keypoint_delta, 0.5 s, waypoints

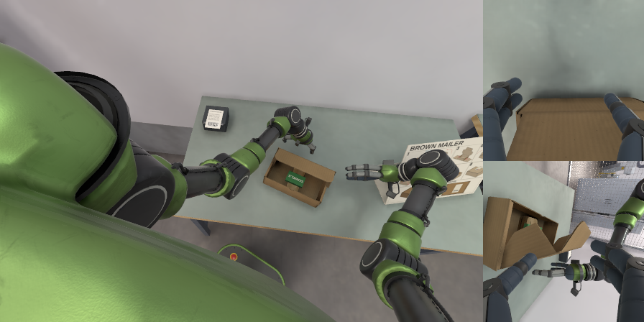R 392 728 322, -90 42 15, -44 -89 -14, 72, tips 0 -45 145, 12 44 146, -12 44 146. L 258 855 527, 15 96 23, 84 0 -54, 112, tips 0 65 146, 12 -63 147, -12 -64 146. Base. Camera 969, 0 89 46, 100 0 0

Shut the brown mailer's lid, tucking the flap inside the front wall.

R418428599586558449568620372t500500500i500499500m500500500 L502544485495502499502502494t500500500i500500500m500500500 B500500500
